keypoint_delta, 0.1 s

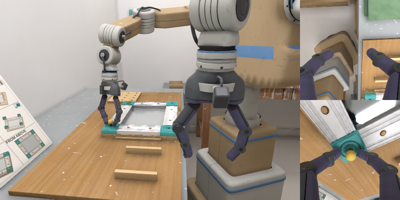R -154 306 715, -3 98 -17, 79 -8 -61, 27, tips 0 -24 146, 0 20 147. L 100 205 330, 0 100 0, -99 0 14, 58, tips 0 38 146, 0 -37 146. Base. Camera 374, -1 30 95, 100 3 0

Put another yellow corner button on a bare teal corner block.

R504492497497499502490503508t500501501i500500500 L500500500504500500495500501t500499500i500500500 B500500500
